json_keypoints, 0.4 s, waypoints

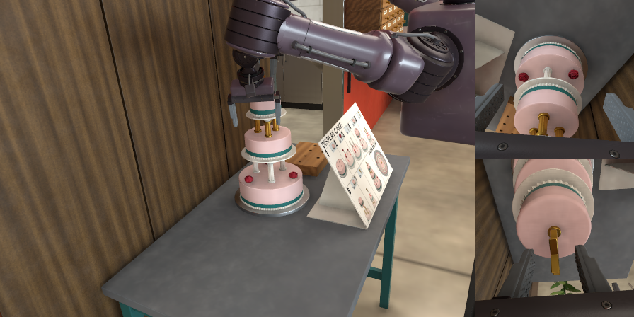R 592 -17 428, -4 25 -97, -98 -19 -1, 44. L 500 156 357, 13 -23 -97, 86 50 0, 110. Base. Camera -124 955 696, 61 -68 -40, -77 -63 -10
{"right": {"points": [597.1, -47.3, 543.5, 623.2, -10.8, 427.8, 560.6, -23.0, 427.4]}, "left": {"points": [484.8, 182.9, 473.1, 556.2, 188.3, 357.1, 444.3, 123.1, 357.4]}, "base": [0.0, 0.0, 0.000]}

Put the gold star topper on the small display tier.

{"right": {"points": [571.4, -67.1, 593.8, 610.3, -29.8, 477.8, 522.5, -43.2, 478.0]}, "left": {"points": [484.2, 183.7, 473.2, 555.7, 189.2, 357.2, 443.8, 124.1, 357.4]}, "base": [0.0, -0.2, 0.000]}
